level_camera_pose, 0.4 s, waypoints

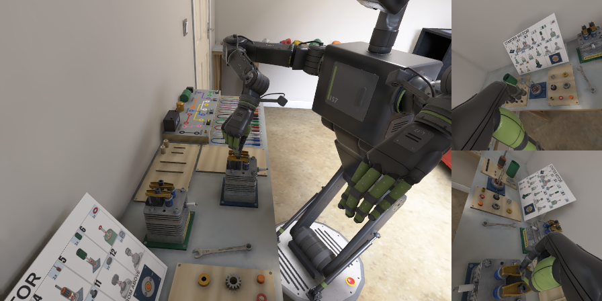R 50 470 684, -2 100 -3, -57 -3 -82, 0, tips 13 41 122, 16 54 124, 7 45 63, -10 42 56, -22 41 51. L 259 312 329, 0 100 0, 90 0 43, 96, tips 15 12 123, 21 -106 124, 4 -106 125, -13 -107 122, -28 -104 102. Base. Camera 652, 1 56 83, 100 -2 0
R513618421498600497443497418000t500500500i500500500m500500500r500500500l500500500 L565578332500600500590500543096t500500500i500500500m500500500r500500500l500500500 B500500500

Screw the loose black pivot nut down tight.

R513618421498600499437498422001t502491502i499508501m500499509r500497505l501498506 B501500500
